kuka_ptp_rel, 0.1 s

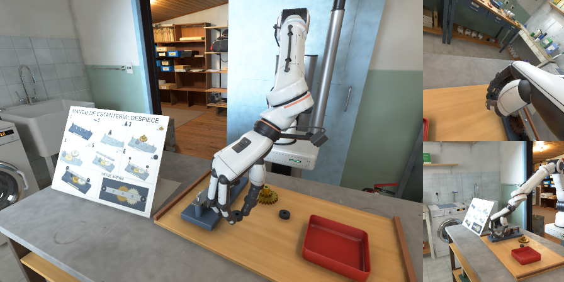R joints -13 23 98 -57 50 68, 712 54 947, 1 1 -100, 76 -64 0, 20, tips 22 45 176, 34 86 178, 8 86 178, -14 61 79, -31 60 72. Torso joints 484. Base. Camera 1104 210 1306, -80 -46 -38, -49 87 -2

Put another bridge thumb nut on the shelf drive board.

PTP_REL {A1 -0.99, A2 1.30, A3 -0.92, A4 -0.78, A5 2.00, A6 2.25}
GRIP(4.9)
